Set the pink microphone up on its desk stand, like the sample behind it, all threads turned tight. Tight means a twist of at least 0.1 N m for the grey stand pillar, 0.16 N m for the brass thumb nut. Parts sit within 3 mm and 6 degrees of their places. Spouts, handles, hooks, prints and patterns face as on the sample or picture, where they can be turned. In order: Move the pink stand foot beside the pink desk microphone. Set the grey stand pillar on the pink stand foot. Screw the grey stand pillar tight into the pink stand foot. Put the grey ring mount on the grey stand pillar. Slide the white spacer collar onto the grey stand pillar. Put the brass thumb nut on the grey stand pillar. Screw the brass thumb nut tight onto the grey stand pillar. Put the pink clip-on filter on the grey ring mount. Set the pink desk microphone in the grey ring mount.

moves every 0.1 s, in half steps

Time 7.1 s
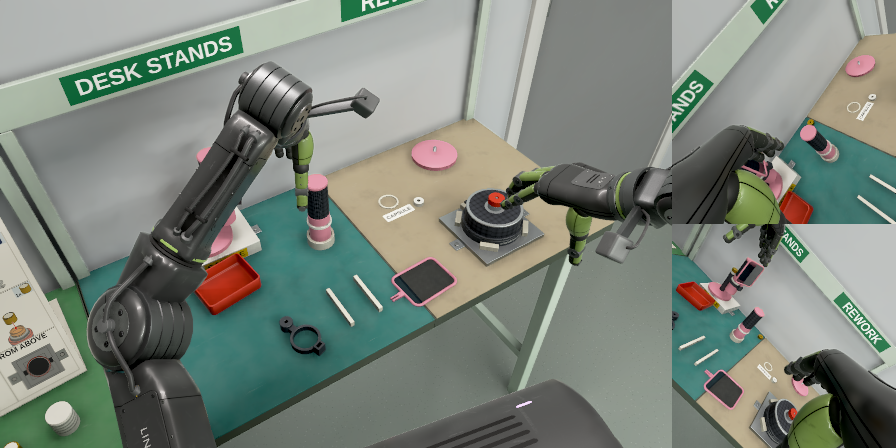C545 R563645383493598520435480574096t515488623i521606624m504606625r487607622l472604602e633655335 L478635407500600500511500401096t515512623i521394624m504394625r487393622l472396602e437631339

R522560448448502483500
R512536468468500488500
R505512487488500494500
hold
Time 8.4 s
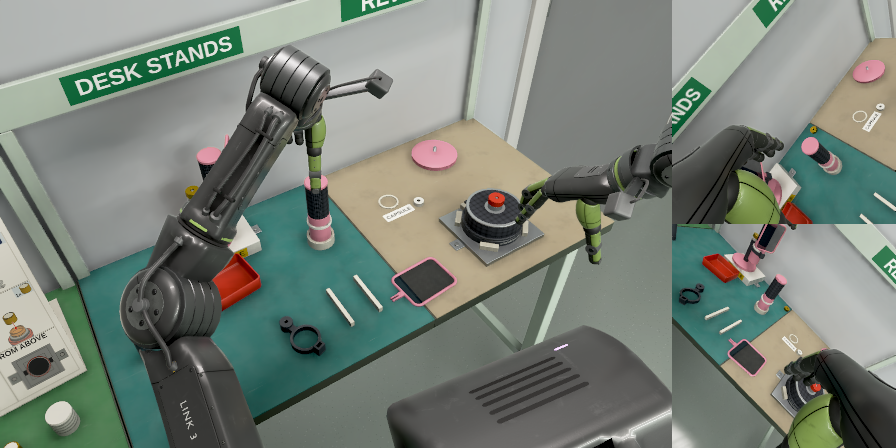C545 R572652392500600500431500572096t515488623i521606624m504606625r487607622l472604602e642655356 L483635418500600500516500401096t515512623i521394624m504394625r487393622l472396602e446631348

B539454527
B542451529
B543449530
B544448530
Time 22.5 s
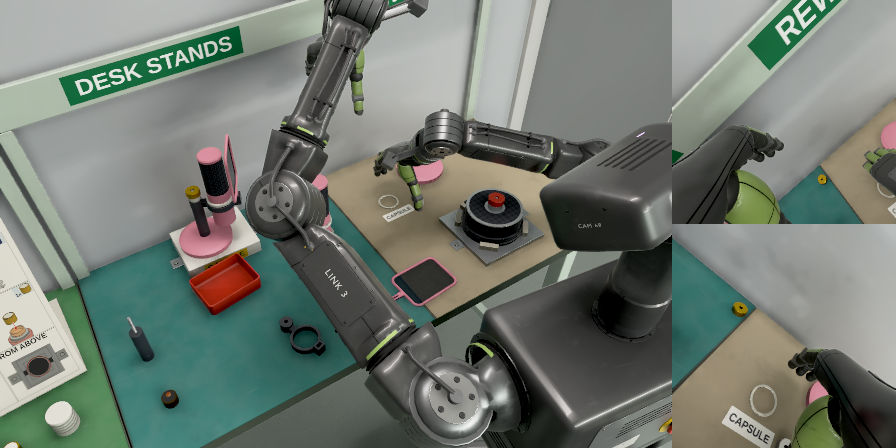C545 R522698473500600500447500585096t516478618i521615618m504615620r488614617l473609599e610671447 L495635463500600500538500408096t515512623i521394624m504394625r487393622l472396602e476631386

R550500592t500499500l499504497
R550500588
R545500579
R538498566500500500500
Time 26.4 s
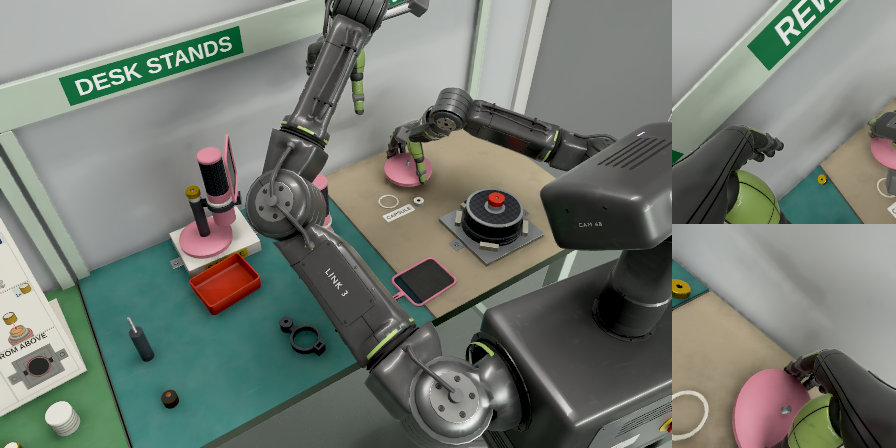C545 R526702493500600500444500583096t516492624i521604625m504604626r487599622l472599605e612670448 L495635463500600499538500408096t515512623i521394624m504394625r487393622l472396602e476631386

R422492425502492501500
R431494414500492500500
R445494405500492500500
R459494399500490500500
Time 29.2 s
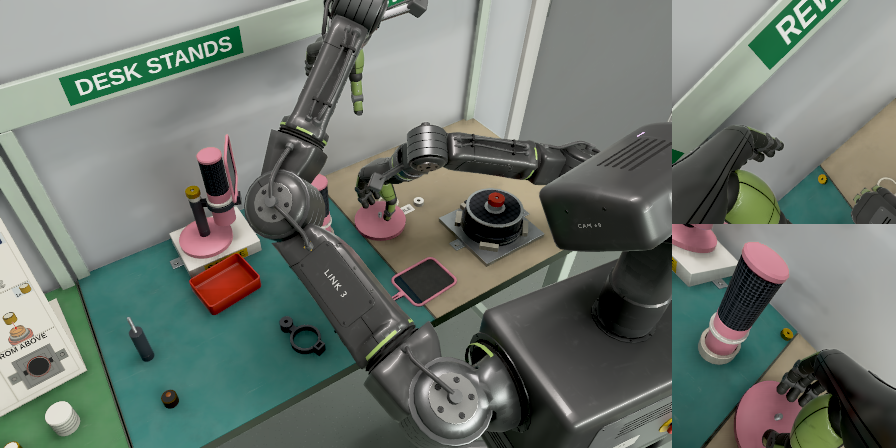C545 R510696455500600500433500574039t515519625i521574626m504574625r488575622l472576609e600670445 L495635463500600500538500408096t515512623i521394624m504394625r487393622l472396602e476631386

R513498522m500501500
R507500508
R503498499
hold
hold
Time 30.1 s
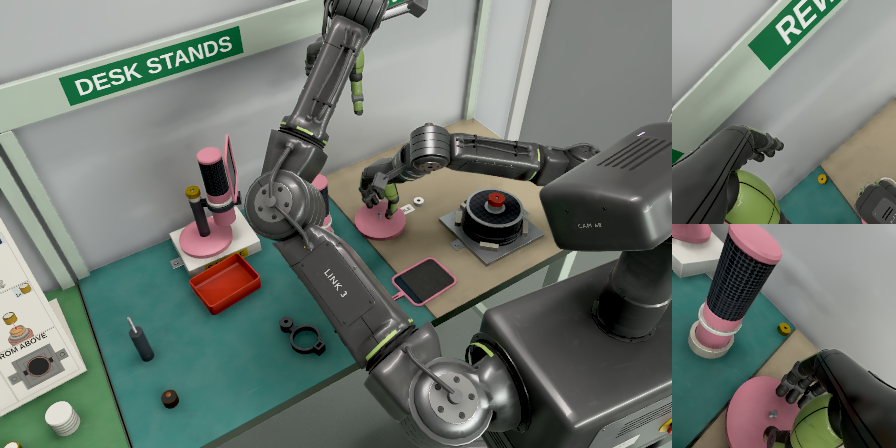C545 R511699458500600500433500574031t515524625i521570626m504570625r488571622l472572609e602671445 L495635463500600500538500408096t515512623i521394624m504394625r487393622l472396602e476631386

R503518499t500505500i500494500m500495500r500495500l500495500
R501512498t500504500i500494500m500495500r500495500l500495500
R501508498t500504500i500494500m500495500r500495500l500495500
Rt500505500i500494500m500495500r500495500l500495500
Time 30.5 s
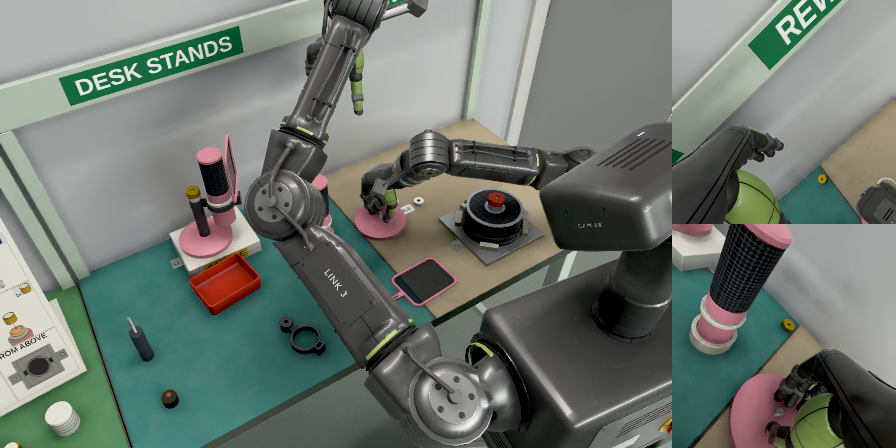C545 R511702458500600500433500574021t515528625i521563626m504565625r488565622l472566609e603673445 L495635463500600500538500408096t515512623i521394624m504394625r487393622l472396602e476631386

Rt500505500i500494500m500495500r500495500l501495500
Rt500505500i500494500m500495500r500495500l501494500
Rt500505500i500494500m500495500r500495500l500495500
Rt500505500i500494500m500495500r500495500l500495500
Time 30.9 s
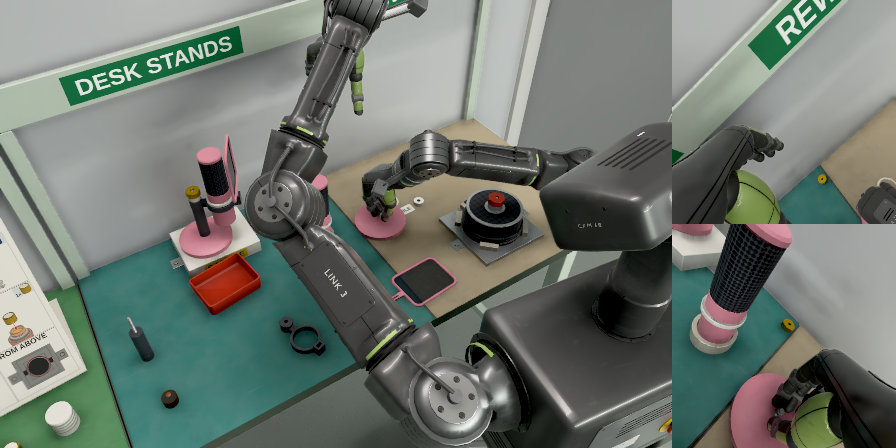C545 R511702458500600500433500574008t515534625i521556626m504559626r488559622l472560609e603673445 L495635463500600500538500408096t515512623i521394624m504394625r487393622l472396602e476631386

Rt500505500i500494500m500494500r500495500l500495500
Rt500505500i500495500m500494500r500495500l500495500
Rt500505500i500498499m500494500r500495500l500495500
Rt500506500i500499499m500499500r500496500
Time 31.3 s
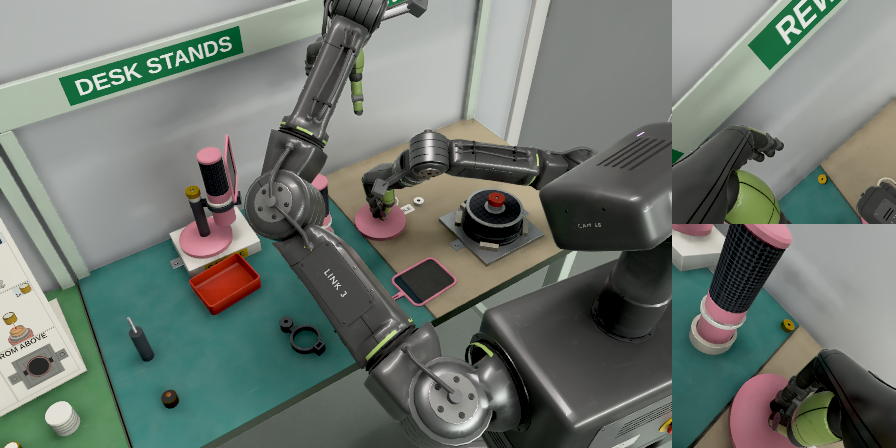C545 R511702458500600500433500574000t515538625i521552626m504553626r487553622l472554609e603673445 L495635463500600500538500408096t515512623i521394624m504394625r487393622l472396602e476631386

Rt500508497i500494498m500498498r500493500l500494500
R503498499t501516493i499491497m500496497
R504498500t502521490i499490496m500493496
Rt502518492i499492496
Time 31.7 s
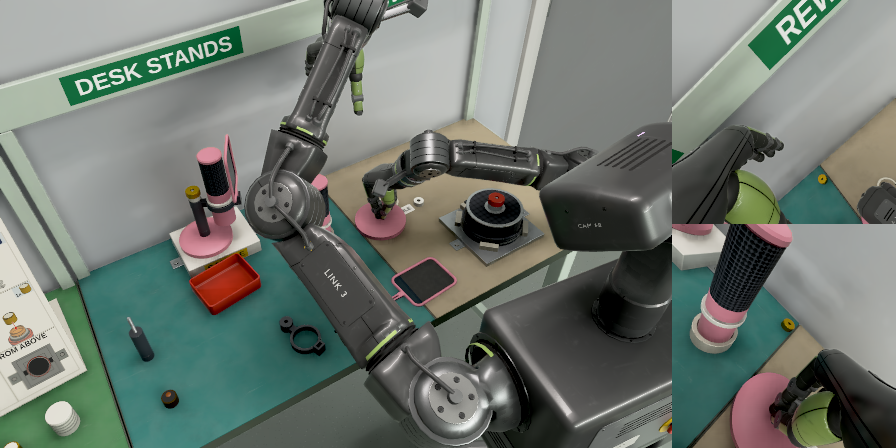C545 R511702458500600500433500574000t515542624i521547625m503554626r487547622l472549609e603673445 L495635463500600500538500408096t515512623i521394624m504394625r487393622l472396602e476631386

Rt502516494i499492497m501493498
Rt502512496i499493497m501495498
hold
R498498495
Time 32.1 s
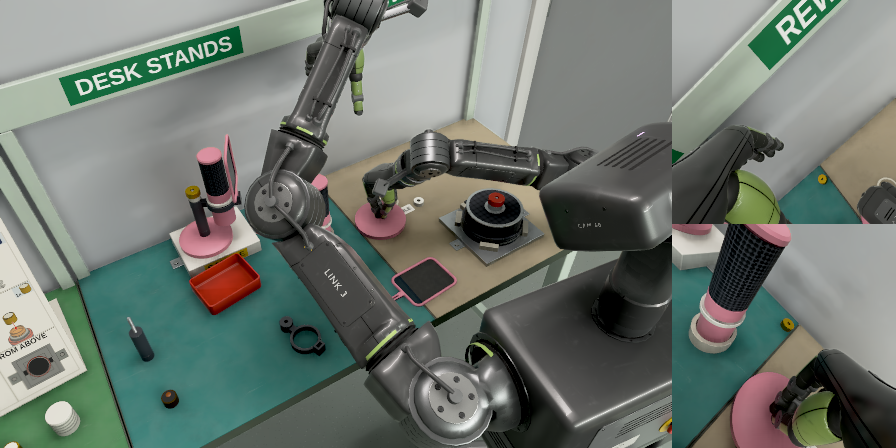C545 R511702458500600500433500574000t514542624i521547625m504554626r487547622l472549609e603673445 L495635463500600499538500408096t515512623i521394624m504394625r487393622l472396602e476631386

R494498486
R491498478
R489498472t503514494i499492497m501494497
R489498472t503516494m501493497
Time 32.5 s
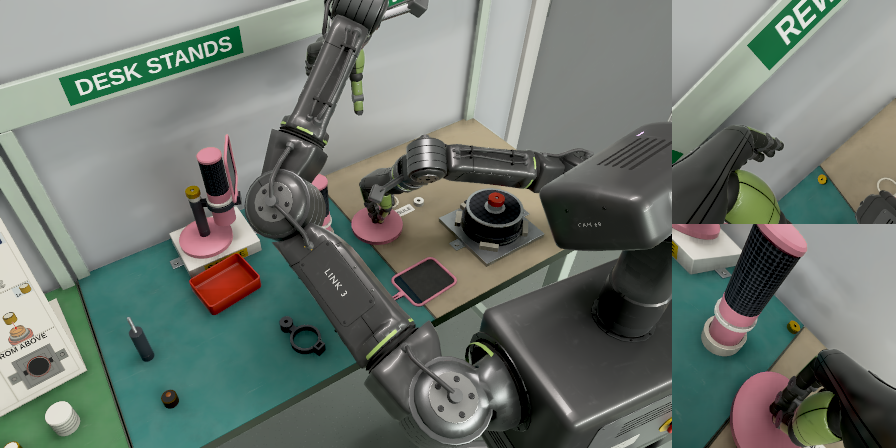C545 R509703454500600500433500574000t513543623i520547625m504554626r487547622l472549609e601674444 L495635463500600499538500408096t515512623i521394624m504394625r487393622l472396602e476631386

R490496475t503512495i499493497m501494497
R491496478t503511496
R491498478
R493498483
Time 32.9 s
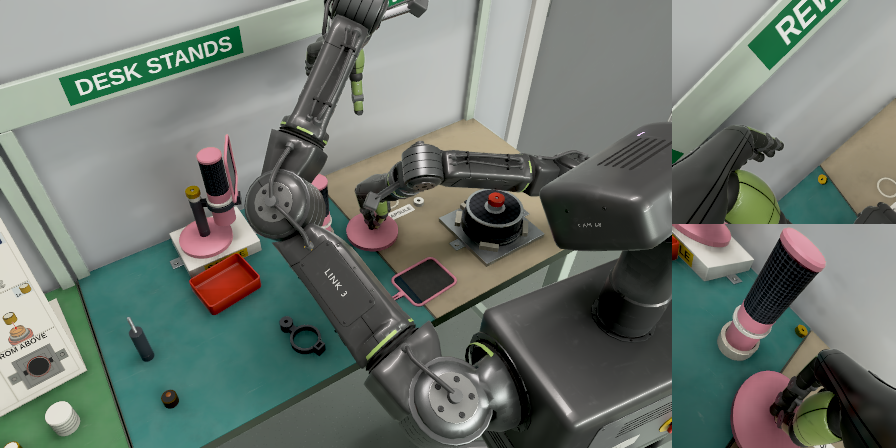C545 R507702449500600500433500574000t511543623i520547624m504555627r488547622l472549609e598674443 L495635463500600500538500408096t515512623i521394624m504394625r487393622l472396602e476631386

Rt505513495i500493497m500492496
R500498496t506515494i500492496
Rt506512495i500493497
Rt505510497i499494498m501495498
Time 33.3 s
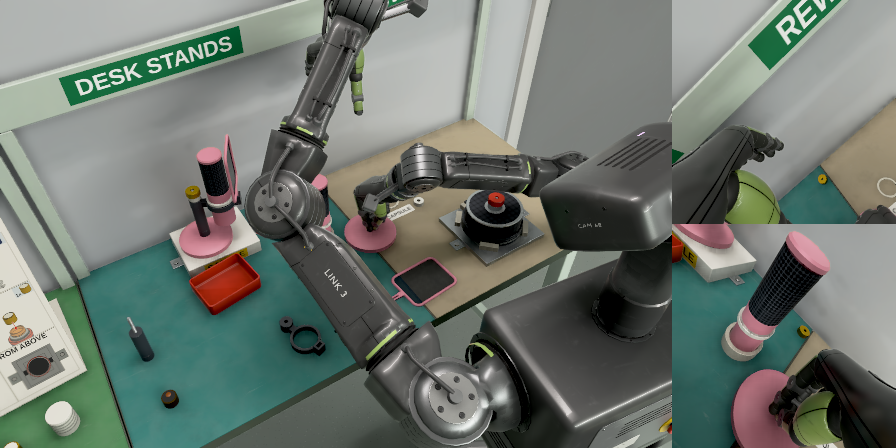C545 R507702449500600500433500574000t512545622i522548625m504551624r488547622l472549609e598674443 L495635463500600500538500408096t515512623i521394624m504394625r487393622l472396602e476631386

Rt504506498i499495498
Li501500500r500508501l500501501
Rt504506498i499496498r500504500l500502500 Li502500500m501500500r500538496l502520507
Rm500498499l500504500 Lm502500500r502563471l505552499
Li502500500r502555450l507563472
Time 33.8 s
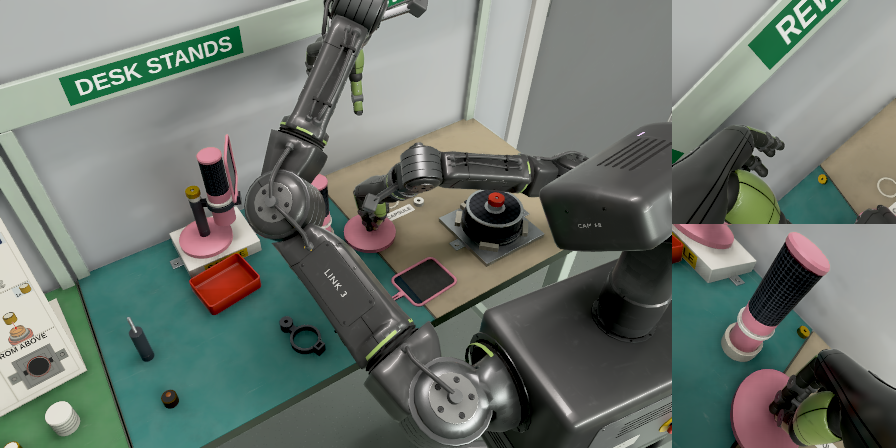C545 R507702449500600500433500574000t512545623i521548625m504551625r488549622l472550609e598674443 L495635463500600500538500408096t515512623i523395624m505394625r487431617l473418609e476631386

Lr502529451l505543452
Lr501506471
Ll500500480
Ri500496499m500498499 Lr501499497
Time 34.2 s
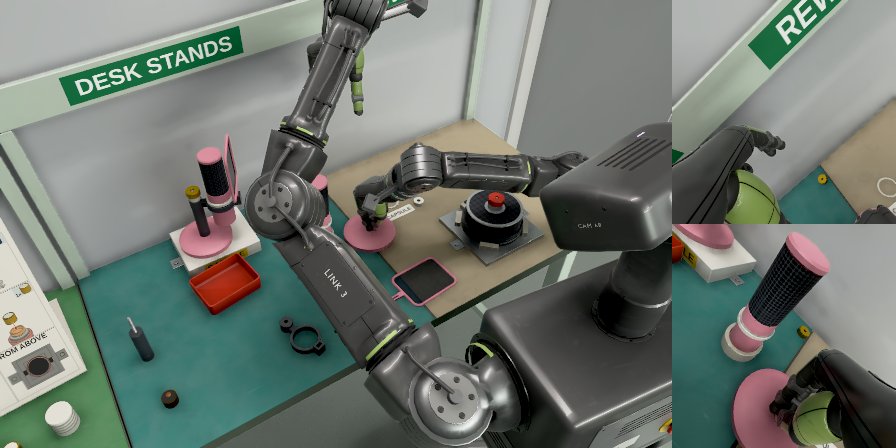C545 R507702449500600500433500574000t512545623i521549625m504552625r487551622l472552609e598674443 L495635463500600500538500408096t515512623i524395624m506394625r490460568l478461562e476631386

Rt503503498i500499499m500500499r500502500l500502500 L496502489t500489501i500515501m500512500r500500498l501500498
R503498499502502501500t502493500i501509501m500507500r500509500l499507500 L486508475t500488501
R503486499t502482501i501517502m500513501r500513500l499515500e501488503 L469514455t500487501i500513500m500512500
R503466499500500500500t502479502i502520501m499517502r500516500l501517500e498476504 L456522435t500488500i500510500m500512500
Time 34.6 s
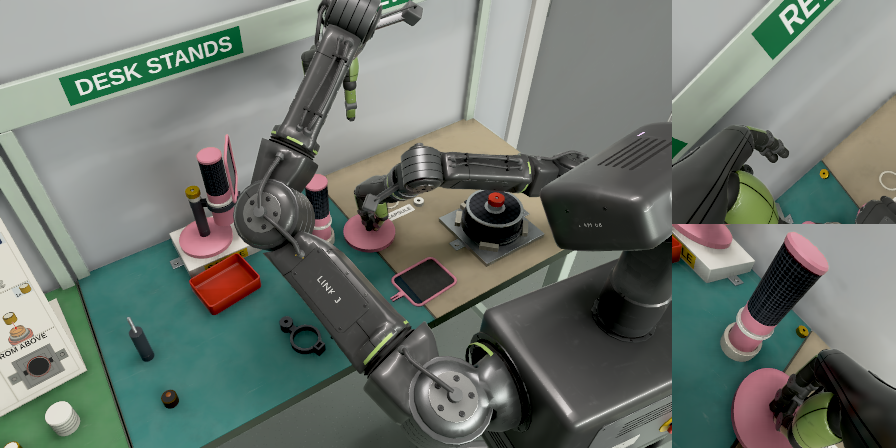C545 R507702449500600500434500575001t513539623i522553626m504558625r487558622l471559609e598673443 L492637458500600500538500408078t515501624i524410625m506405625r490460566l479461560e470634383

R521450497500494500500t501484501i501519501m500512500r500512500l501512500 L448526425t500487500i500512500m500512500e431522432
R557450493500490500500i499509499l501506500 L446528421t500488500i500512500m500512500e434518422
R588452491500486500500t500498500i499503499m501502499 L447528419t500489500i500511500m500512500e439528420
R602458489500484500500 L448530420t500489500i500505500m500512500
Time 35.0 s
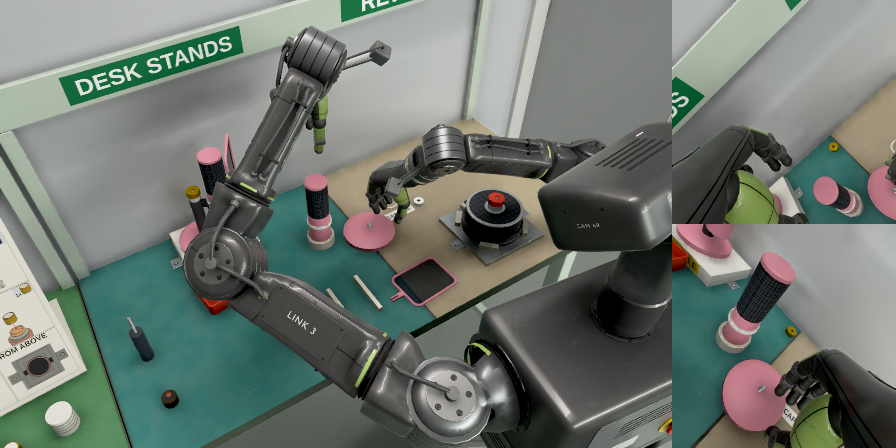C545 R517692447500600500429500570032t514523624i522571626m504569625r487570622l472571610e607669447 L479644441500600500538500408050t515487624i524423625m506420625r490460566l479461560e456639367

R605462488500482500500i499499499 L443530422i500505500m500505500
R605464488498482499500t501501501i499499500 L440530423t500498500m500504500
R604462490498482499500 L438530424500500500500i500501500m500501500
R602462489500480500500t501501500 L437530426t500493499i499505499m500506499r500499499l500500499
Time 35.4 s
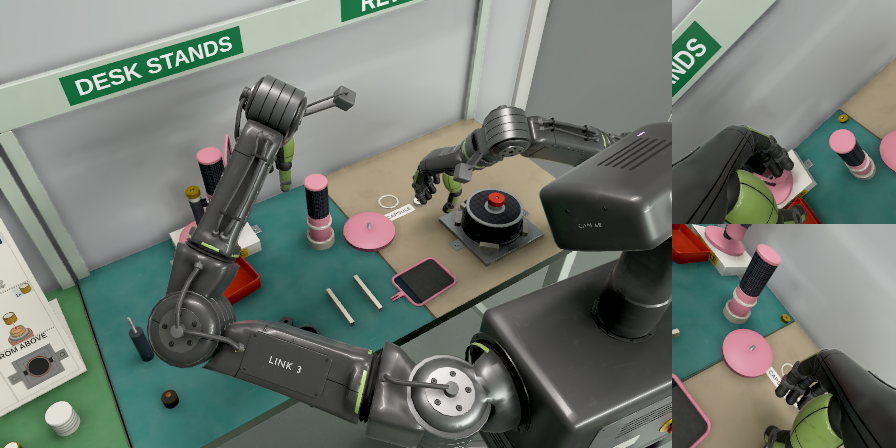C545 R540684445500600500420499560031t515524625i521570625m504570625r487570622l472571610e628668448 L466651424500600500538500408038t515480624i524428625m506427625r490460566l479461560e447648348

R598464489500480500500 L434530431t500498500i500501500m500501500r500499500l500500499
R589468489498484499500 L432528434t501491498i500505499m500504498r500500499
R572474491498486499500e570488486 L430530435t500502500i500498500m500498500r500500501l500500501
R553480493498490499500 L426530438
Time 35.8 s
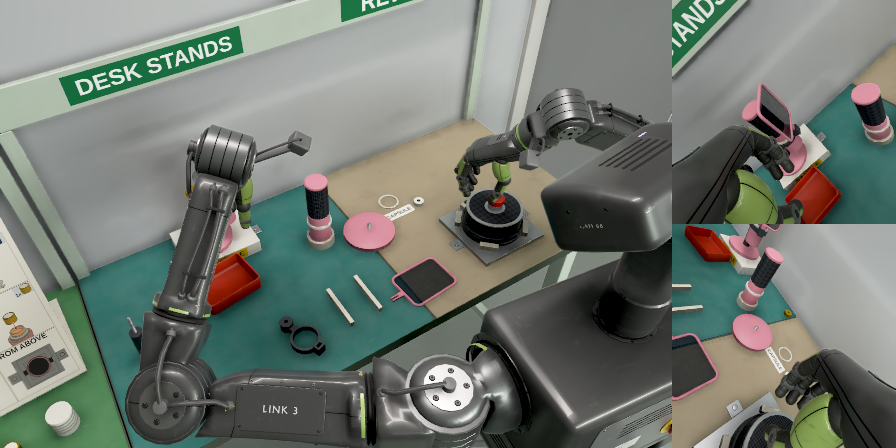C545 R558678442500600501413499550030t515524624i521570626m504570625r487570622l472571610e646667446 L451658410500600500538500408028t516474623i524431625m506431624r490460565l479461559e443654328

R533486497500494500500 L422530441
R514494498 L421530444
L420530446
L421530449
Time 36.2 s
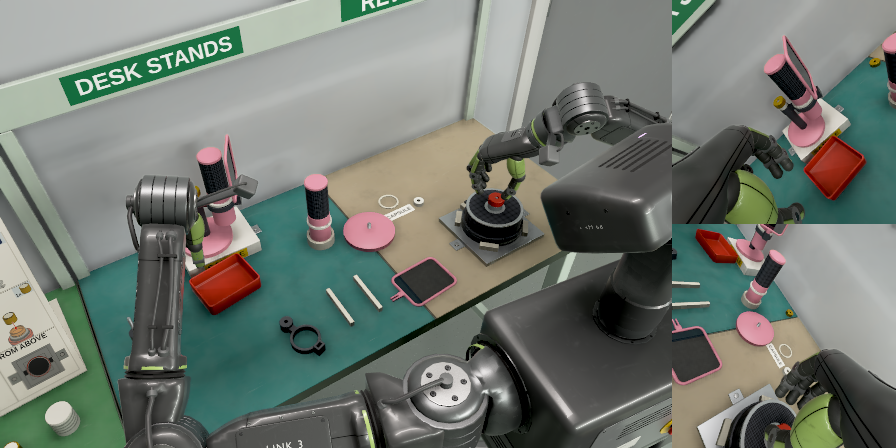C545 R562676442500600501412499547030t515524624i521570626m504570625r487570622l472571610e650666445 L433665397501600500538500408035t515478624i523428625m506428625r490460566l478461560e445656311

L420530450
L420528450
L423526452
L434524458
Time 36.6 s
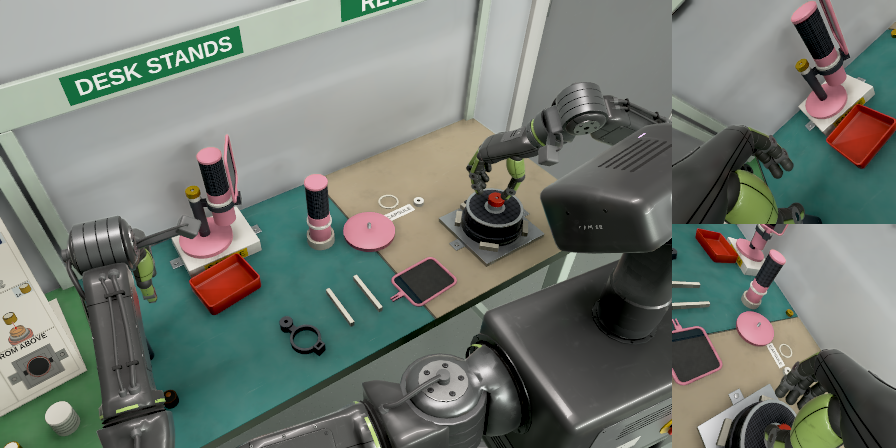C545 R562676442500600501412500548030t515524624i521570626m504570625r487570622l472571610e650666445 L415672387501600500538500408035t515478624i523428625m506428625r490460566l478461560e448656302

L449520468
L461514476
L476506486
hold
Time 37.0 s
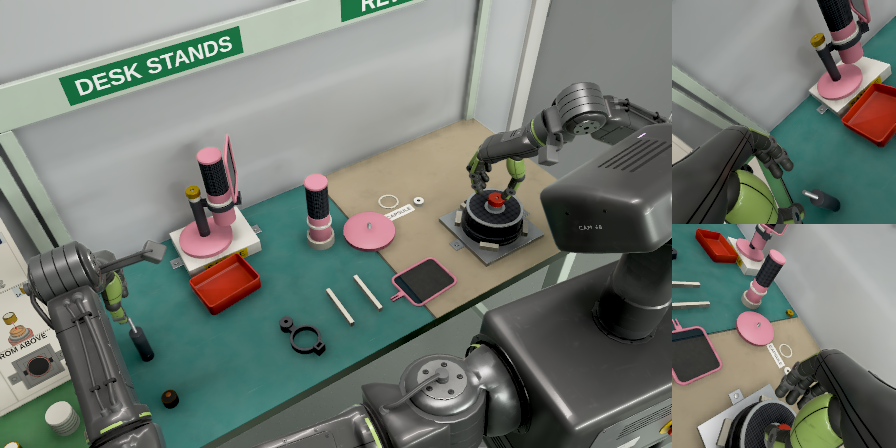C545 R562676442500600501412500548030t515524624i521570626m504570625r487570622l472571610e650666445 L406676381501600500538500408035t515478624i523428625m506428625r490460566l478461560e449656300

hold
hold
hold
hold
R503498499 L504496500
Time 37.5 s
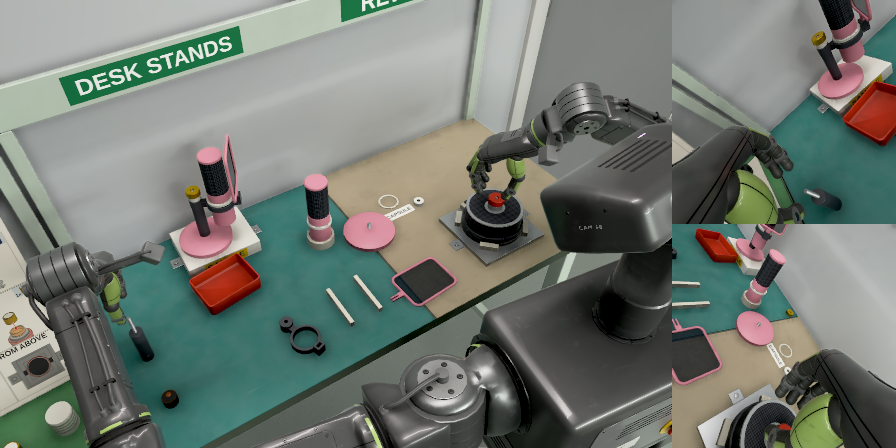C545 R562676442500600500412500548030t515524624i521570626m504570625r487570622l472571610e650666445 L405676381500600500538500408035t515478624i523428625m506428625r490460566l478461560e449656300

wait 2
L503496499
hold
L503500499
L507516499
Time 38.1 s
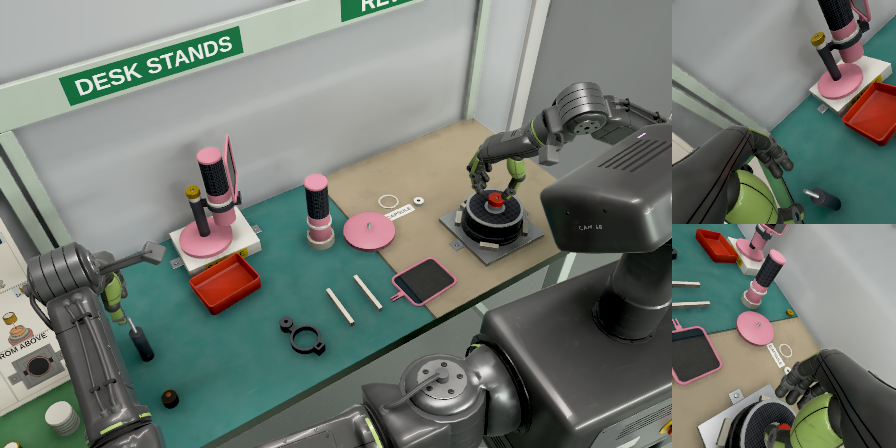C545 R562676442500600501412500548030t515524624i521570626m504570625r487570622l472571610e650666445 L406676381500600500538500408035t515478624i523428625m506428625r490460566l478461560e449656299

L512534499
L509550500
L504556500500502500500t500496500i500504500m500504500
L503554499
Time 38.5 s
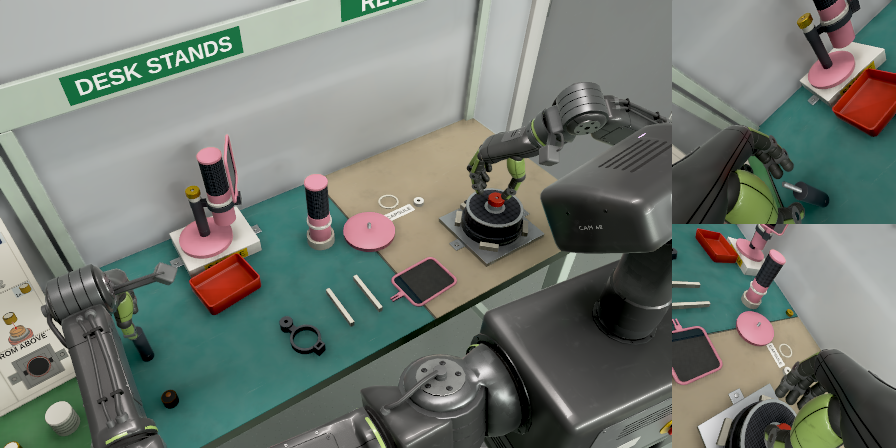C545 R562676442500600501412500548030t515524624i521570626m504570625r487570622l472571610e650666445 L407687381500600500538500407031t515477624i523430625m506430625r490460566l478461560e451655295

L503548499t500496500m500504500
L503536499t500497500i500504500m500504500
L502524501t500497500m500504500
L502512501t500497500i500504500m501504500
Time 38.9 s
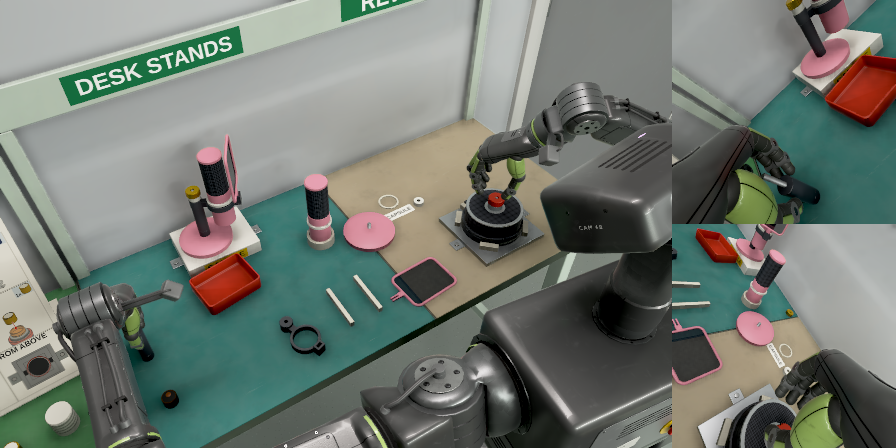C545 R562676442500600501412500548030t515524624i521570626m504570625r487570622l472571610e650666445 L407695381500600500538500407023t515473624i523434625m506435625r490460566l478461560e451655294

Lt500497500i500504500m501504500
Lt500497500m500504500
Lt500497500i500504500m500504500
Lt500501500i500504500m499500500
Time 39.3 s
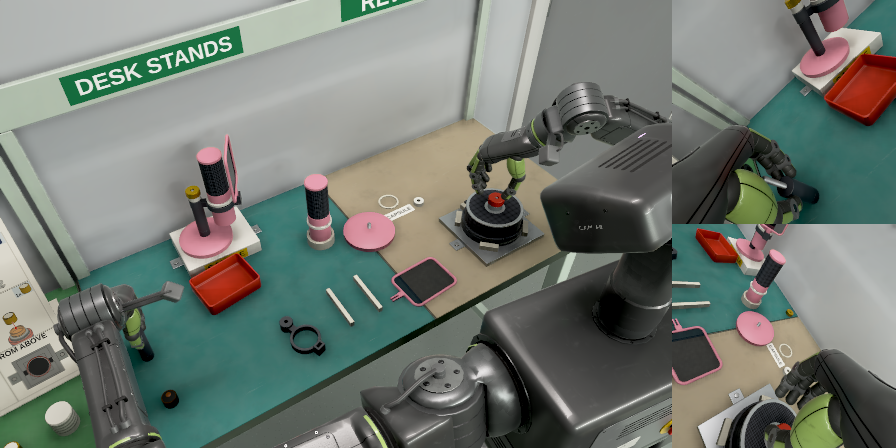C545 R562676442500600501412500548030t515524624i521570626m504570625r487570622l472571610e650666445 L407695381500600500538500407017t515471624i523438625m506438625r490460566l478461560e451655293

Li500504500m500499500
Lt500493498i500501499m500503499r500500499l501500499
Lt501485496i499503498m500506497r500500497l501500497
Lt501489498i500501499m500505499
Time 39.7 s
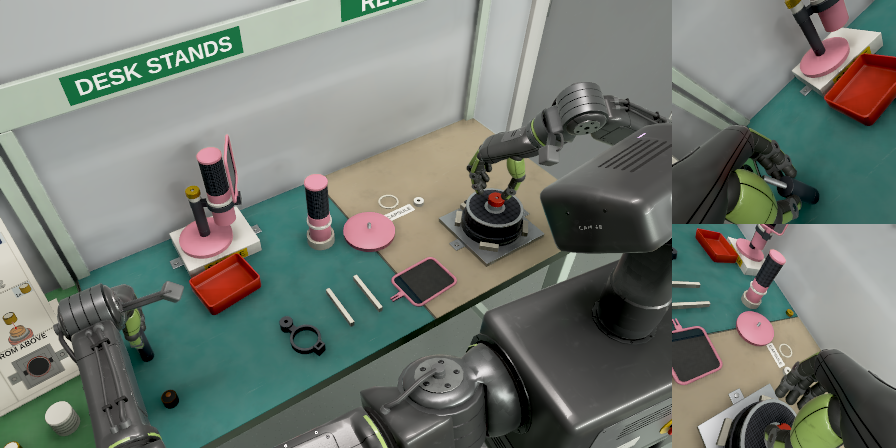C545 R562676442500600501412500548030t515524624i521570626m504570625r487570622l472571610e650666445 L407695381500600500538500407015t515469624i523438625m506439625r490460565l479461558e451655293

Lt501490498i499504499m500505499r500500497l501500497
Lt501489497i499506498m500506498r500500497l501500497
Lt501488497i499507498m499507497
Rt515505501i501510501m500504502r500501500 Li499508498m499508497r500500497l500500498
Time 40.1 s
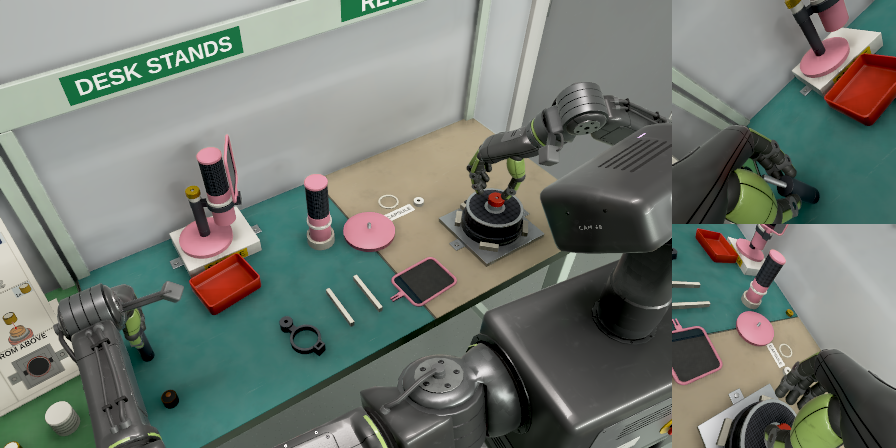C545 R562676442500600501412500548030t515524624i521570626m504570625r487570622l472571610e650666445 L407695381500600500538500407014t515468624i524439625m506439625r490460561l479461555e451655293

Rt540525492i502535497m500523504r499512502l499505500 Lt501487496r500500497l500500498
Rt551545477i504561482m500557496r498532501l496515498 Ll500500498
Rt537559461i505559474m500572480r496561486l490537488 Lr500499497l500499498
Rt503561455i504539475m501553479r496561475l490542480
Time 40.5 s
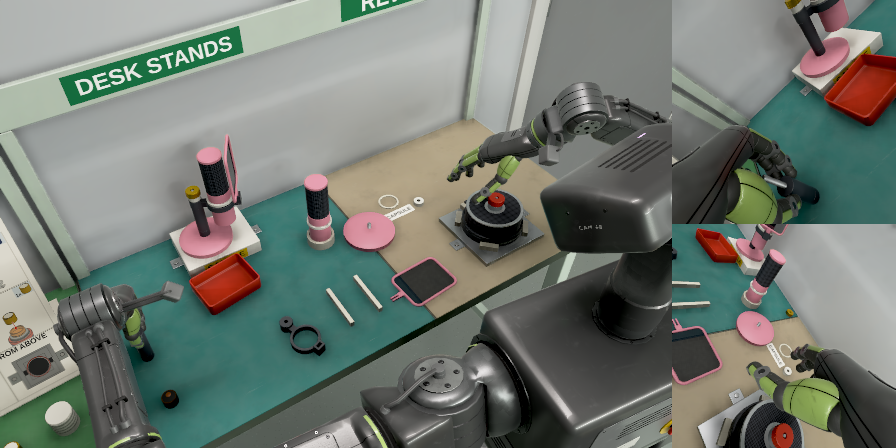C545 R562676442500600500412500548045t571574597i526633608m504634618r484616619l465597605e650666445 L407695381500600500538500407014t515469624i524439625m506440625r490460558l479460553e451655293

Rl493533480
Rt488519486i501507493m500510491l497516487 Lr500499499l500499499
Rt492505499i500503497m500508492r500505494l499507493
R501502498l499503496 L503494499
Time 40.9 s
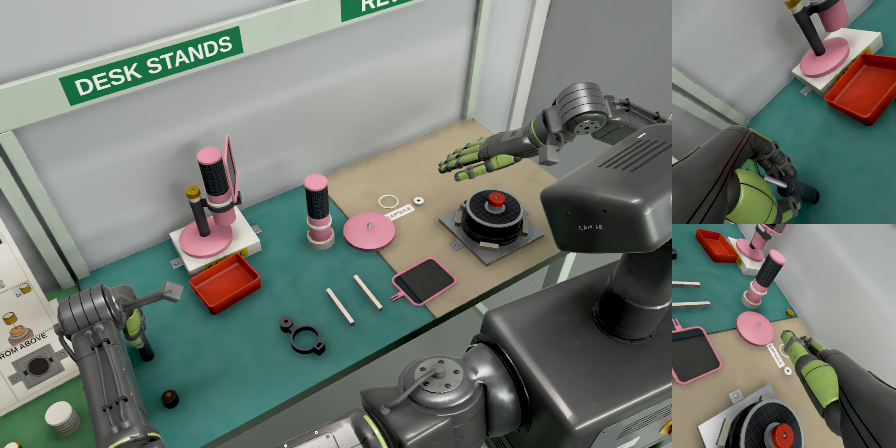C545 R562676442500600501412499548029t557603574i527643597m504652604r483644599l461621587e650666445 L407695381500600500538500407014t515469624i524439625m506440625r490459557l478459552e451655293

R492514494503500504500 L503478499t501486496m500507497r499499499l500499499
R481530488506500505500 L504460500
R467548481509500509500r500501500 L518454500r500499499
R456562476512500513500 L536458500t501484495i499508497m500508496r500499499e503504490
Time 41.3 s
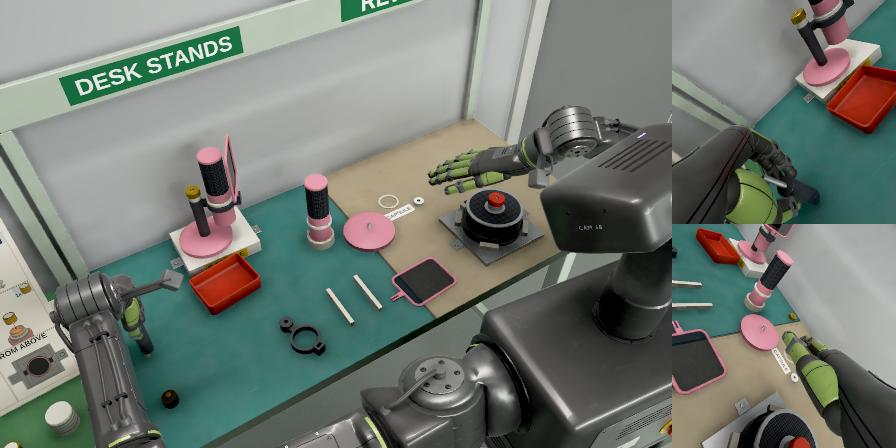C545 R556685439495600506412493547030t556604575i527643597m504654602r483645597l460622585e648670445 L409688381500600500538500407014t515469624i524439625m506440625r490458556l478458551e451655294

R452572471513500513500 L565466499t502482494i498509497m500509496e510502480
R450574470513500513500 L591476501t502481494i498510497e514498471
R452572471512500513500 L605480501
R454570475512500513500 L606480504500500500500
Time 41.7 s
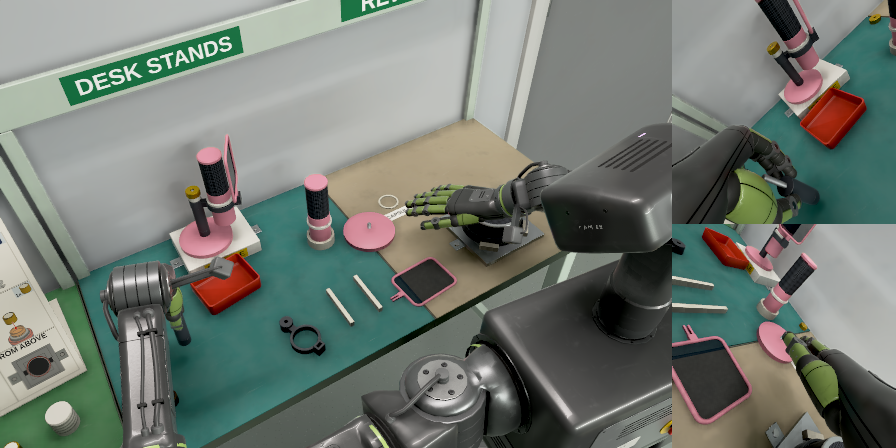C545 R545701433485598514413480546030t556604575i527643597m504654602r483645597l460622585e642682444 L429683381500600500538500407014t515468624i523439625m506440625r490457556l478458551e454654288

R460562486509500509500 L606482511
R466552496504500504500 L606484520
R475540505 L606486534
R483528507502500501500 L602490542
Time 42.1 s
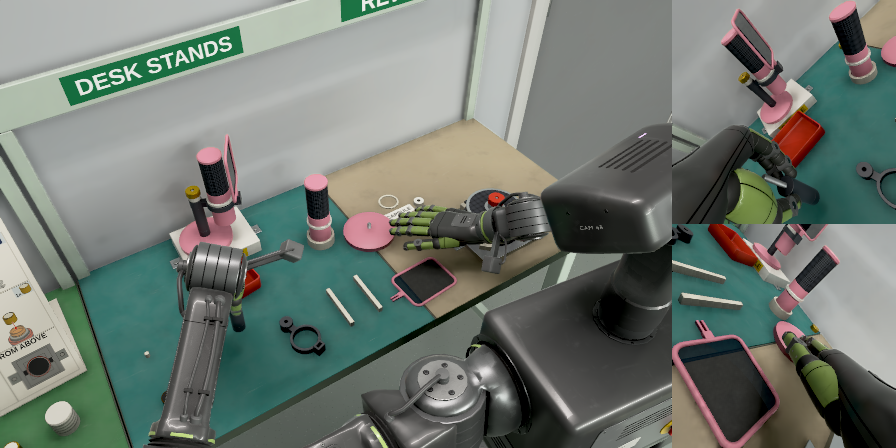C545 R537711433482597517414476545030t556604575i527643597m504654602r483645597l460622585e637691441 L452680386500600500538500407014t515468624i523439625m506440625r490457556l478458551e453654290

R493514505 L596492550
L592494558
L588494565
R502498501 L586496568
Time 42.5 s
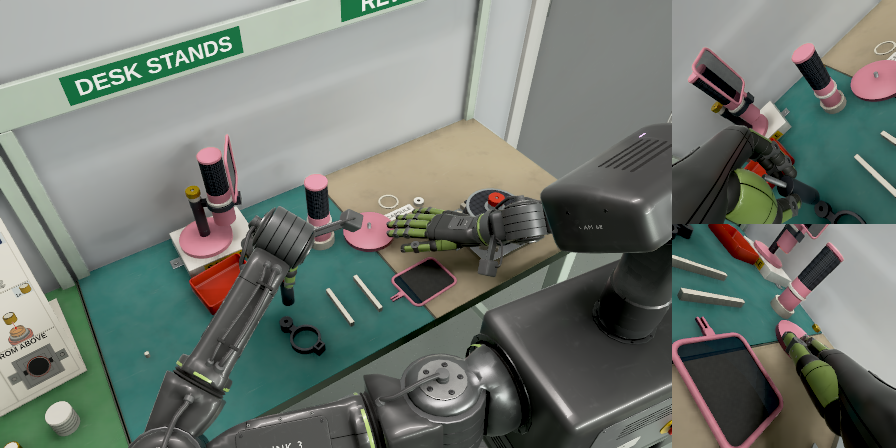C545 R537712433482597518414476545030t556604575i527643597m504654602r483645597l460622585e636692441 L471679399500600500538500407014t515468624i523439625m506440625r490457556l478458551e445658311

Re500502500 L583496571e483508635
L583498571e497500635
L582496573
L582498573
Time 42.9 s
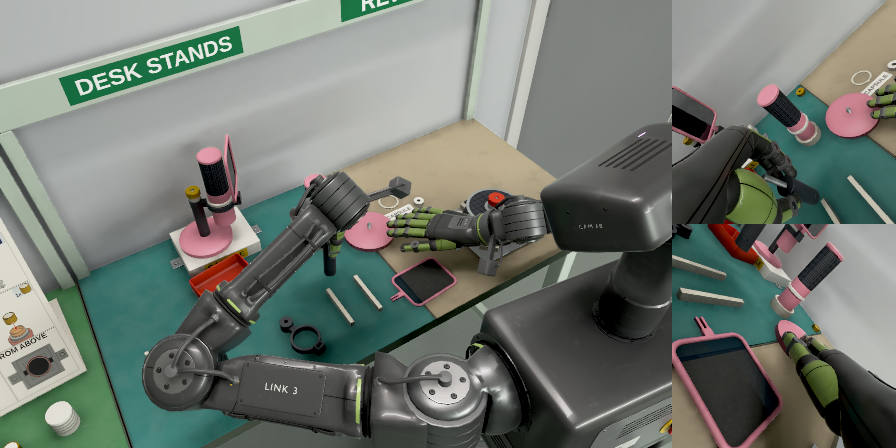C545 R537712433482597518414476545030t556604575i527643597m504654602r483645597l460622585e636692441 L489679415500600499538499407014t515468624i523439625m506440625r490457556l478458551e444659342

L578500575503500499500
L575500578
L568502583
R501498498 L560506586
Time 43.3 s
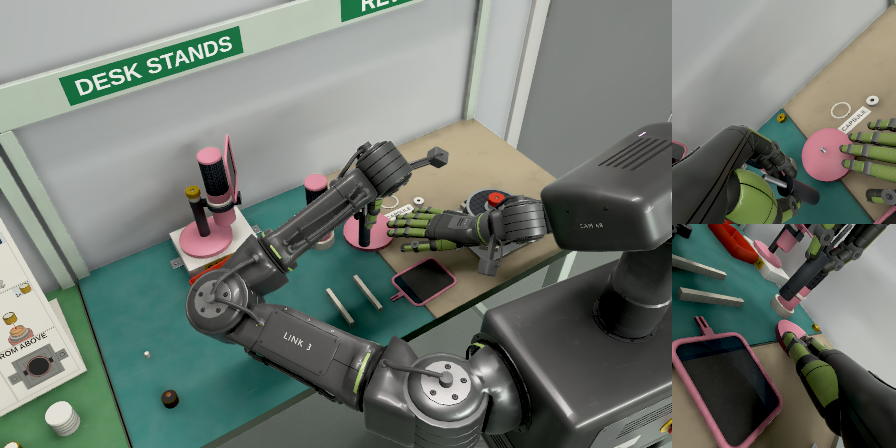C545 R537712433482597518414476545030t556604575i527643597m504654602r483645597l460622585e636693441 L504680433500600500538500407014t515468624i523439625m506440625r490457556l478458551e453659367

L540510585e543498571
L520510575e534494544
L504508558e523500530
L495506540
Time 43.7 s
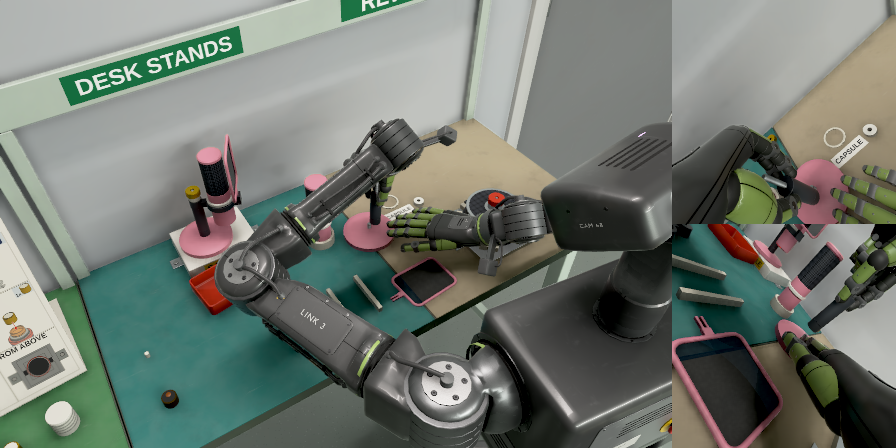C545 R537712433482597518414476545030t556604575i527643597m504654602r483645597l460622585e636693441 L508683448500600500538500407014t515468624i523439625m506440625r490457556l478458551e461658379

R501498498 L496504521
hold
hold
hold
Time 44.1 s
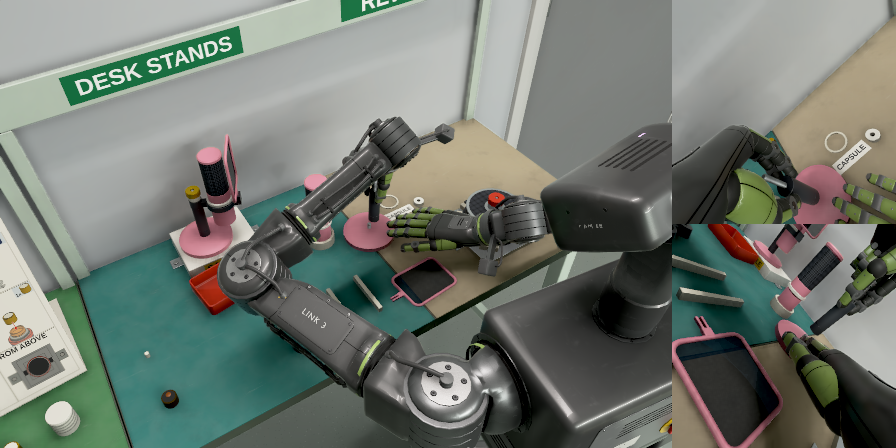C545 R537712433482597518414476545030t556604575i527643597m504654602r483645597l460622585e636693441 L508683450500600500538500407014t515468624i523439625m506440625r490457556l478458551e462659380

hold
hold
L499498497
hold
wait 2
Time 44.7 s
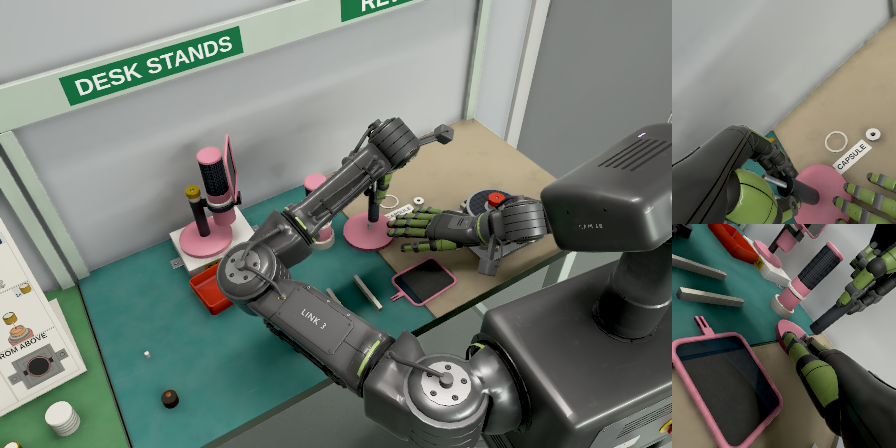C545 R537712433482597518414476545030t556604575i527643597m504654602r483645597l460622585e636693441 L508683450500600501538500407014t515468624i523439625m506440625r490457556l478458551e462659379

L492508503497500496500
L485518508496500494500
L487518507
L494510504
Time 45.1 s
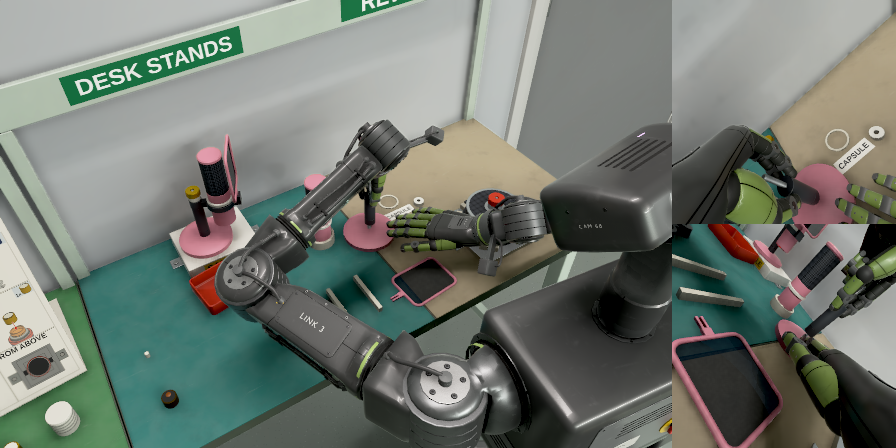C545 R537713433482597518414476545030t556604575i527643597m504654602r483645597l460622585e636693441 L505687451503600499538498407014t515468624i523439625m506440625r490457556l478458551e461661378

L498508499
L498506499
L498506499
L501506498
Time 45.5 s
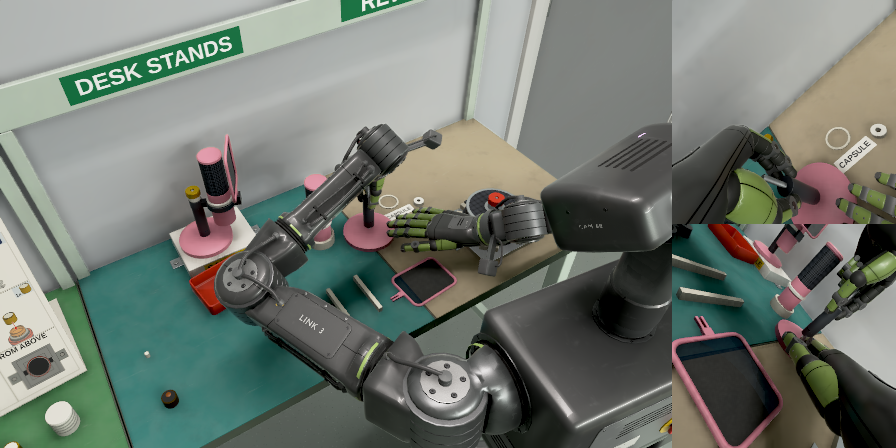C545 R537712433482597518414476545030t556604575i527643597m504654602r483645597l460622585e636693441 L505689452503600499538498407014t515468624i523439625m506440625r490457556l478458551e461662378

hold
hold
hold
R487502503
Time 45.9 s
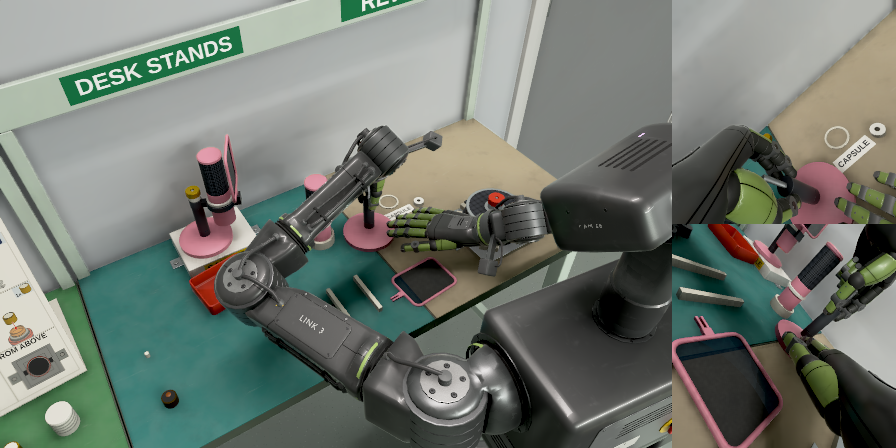C545 R536713433482597518414476545030t556604575i527643597m504654602r483645597l460622585e636693441 L505689451503600499538498407014t515468624i523439625m506440625r490457556l478458551e461663378

R477506506
R480516503
R494524499
R502528496
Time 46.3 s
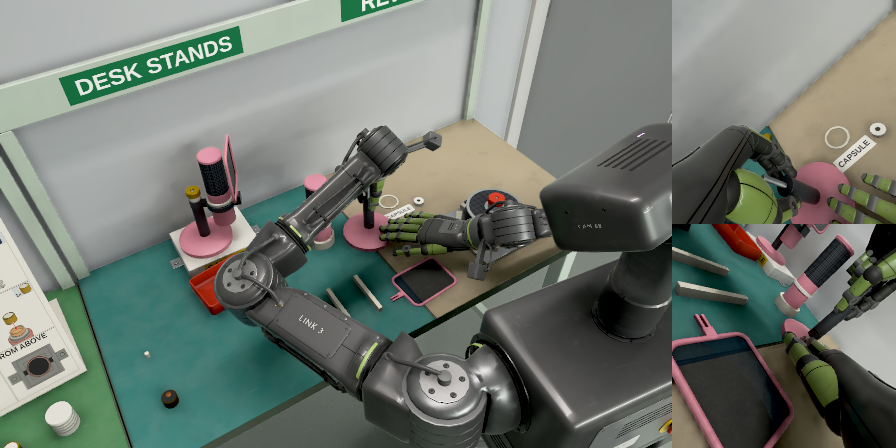C545 R533717434482597518414476545030t556604575i527643597m504654601r483645597l460622585e633695440 L505689451503600499538498407014t515468624i523439625m506440625r490457556l478458551e461663378

R504528497e510508494
R505530498m500499500
R505530498m501498503
R504526497m501496505r500501499
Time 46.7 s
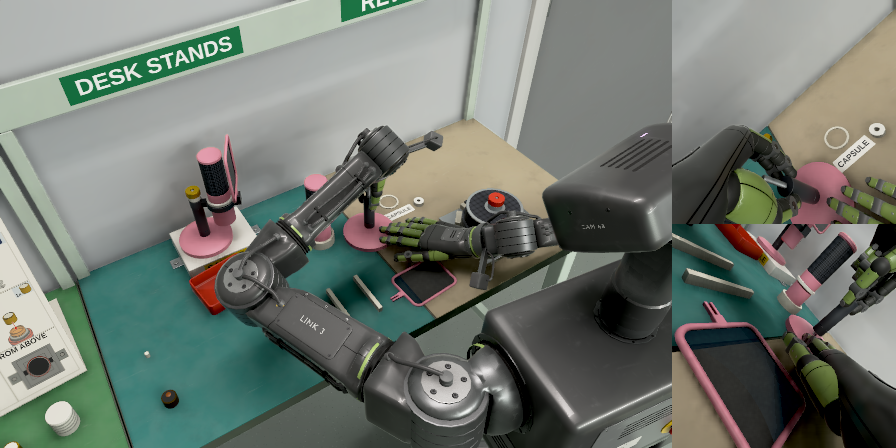C545 R533720434478596520415472544035t556604575i527648591m504660594r482647595l460622585e636697438 L505689451503600499538498407014t515468624i523439625m506440625r490457556l478458551e461663378

R504520497
Rm501493509r500499501
Rm501493509r500498502
Ri501494507m501492510r500497503
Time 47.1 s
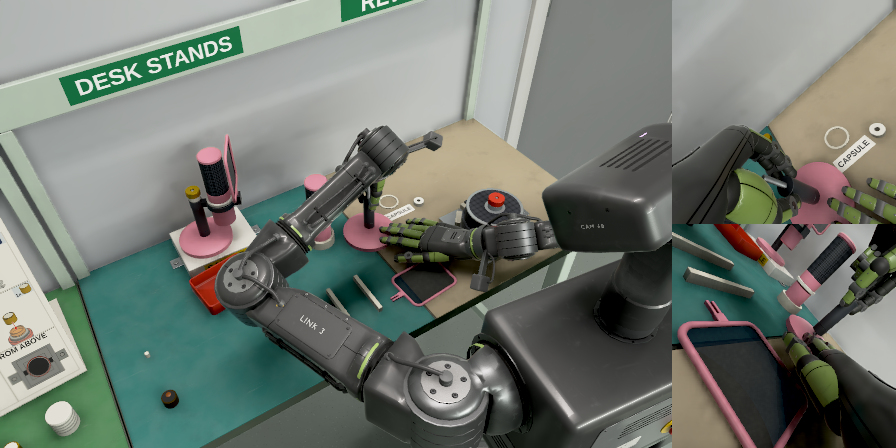C545 R533720434477595520415471544035t556604575i526648591m504660594r482647595l460622585e636698438 L505689451503600499538498407014t515468624i523439625m506440625r490457556l478458551e461663378

R504522497i501494508m502491511r500497503
R505526498i501493509m502490512r500497503
R505526498i501492509m502489513r500498502
Ri501490511m502488514r500496503
